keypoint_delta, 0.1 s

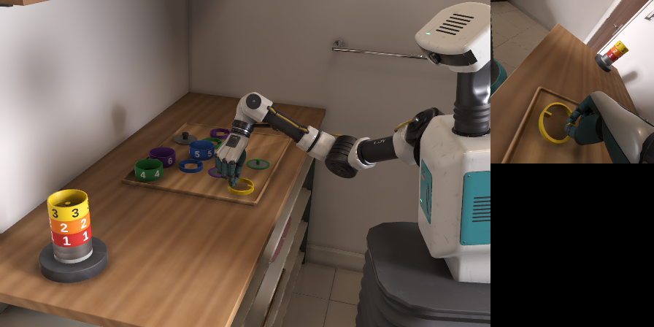R -7 712 1415, 0 100 0, -51 0 -86, 0, tips 15 39 124, 17 54 126, 6 44 72, -10 41 64, -21 39 58. Base. Camera 1543, 2 42 91, 100 -4 0

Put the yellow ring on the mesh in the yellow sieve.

R500474499t501510497i501491497m501500497r500500497l501501497 B500500500
